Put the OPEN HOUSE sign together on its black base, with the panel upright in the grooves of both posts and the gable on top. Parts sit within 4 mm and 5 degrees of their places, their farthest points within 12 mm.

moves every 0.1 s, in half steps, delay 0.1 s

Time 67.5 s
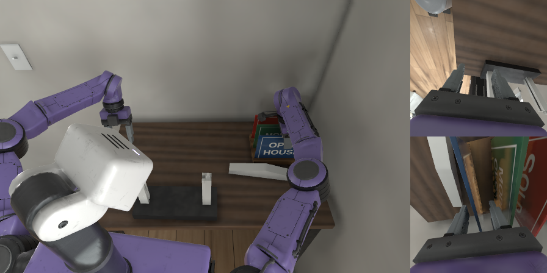C549 R576709420519598500500500600046e559647337 L421696411504594466600496500060e370636362

R500500500500500500460
R500500500500500500460
R500500500500498500460
hold
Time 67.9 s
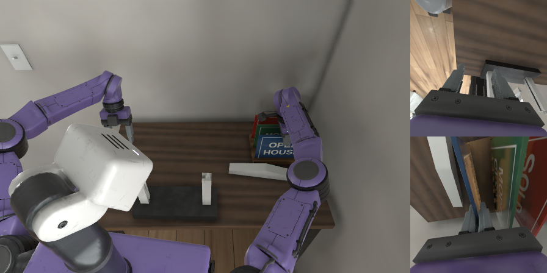C549 R576709420519598500500500600009e559647337 L421696411504594466600496500060e370636362

hold
hold
R500488500
R500468500
R494442497
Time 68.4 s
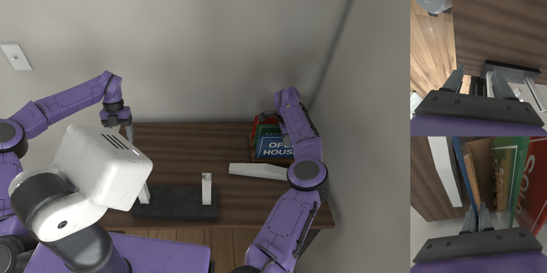C549 R576709420519598500500500600009e559647337 L421696411504594466600496500060e370636362

R485420492
R464412482e510458482
R437412468500502500500
R416418458
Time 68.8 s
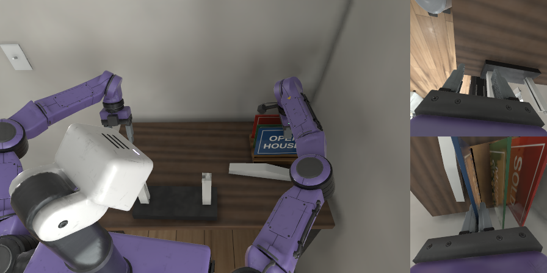C549 R573696419519598500499500600009e560641335 L421696411504594466600496500060e371636362

R404420453
R402424452
R401424453
R400426452
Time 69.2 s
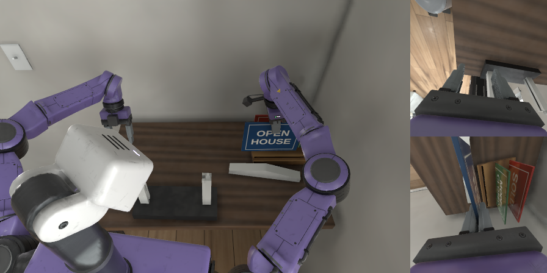C549 R557682411519598500500500600009e563631328 L421696411504594466600496500060e371636362

R398428450
R397432449500502500500
R394436449
R390442447
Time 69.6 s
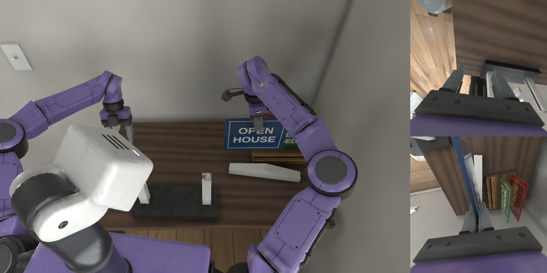C549 R539669402519598500500499600009e561623325 L421696411504594466600496500060e371636362

R388448446
R386458446497502500500
R384464444e466478510
R381474444
